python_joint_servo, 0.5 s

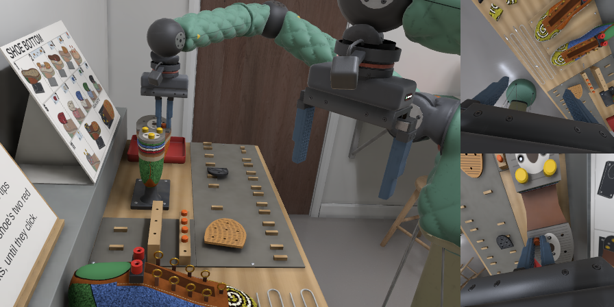R joints 9 110 -9 106 -71 86 -36, 580 -685 168, 0 0 -100, 75 -66 -1, 13. L joints 115 14 -91 82 -67 98 -111, 769 -116 318, 0 0 -100, 0 -100 0, 110. Torso joints 528. Camera 1215 81 524, -70 -59 -40, -67 73 10
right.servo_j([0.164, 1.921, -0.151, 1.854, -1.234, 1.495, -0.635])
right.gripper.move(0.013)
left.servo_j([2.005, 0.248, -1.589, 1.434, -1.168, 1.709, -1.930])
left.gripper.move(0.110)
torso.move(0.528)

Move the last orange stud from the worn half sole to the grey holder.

right.servo_j([0.139, 1.954, -0.077, 1.853, -1.189, 1.530, -0.617])
right.gripper.move(0.000)
